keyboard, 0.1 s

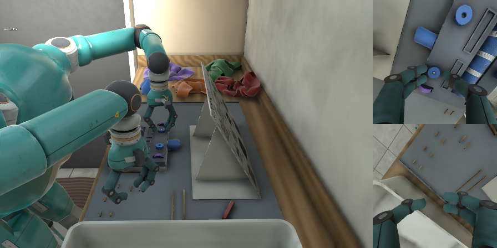R -122 472 524, 0 100 0, 67 0 74, 29, tips 0 -24 130, 12 22 130, -12 22 131. L -92 539 949, -1 100 -1, -92 -1 -38, 30, tips 0 24 145, 12 -23 147, -12 -23 146. Base. Camera 606, 0 49 87, 100 0 0

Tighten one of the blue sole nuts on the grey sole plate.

L> r1 q13
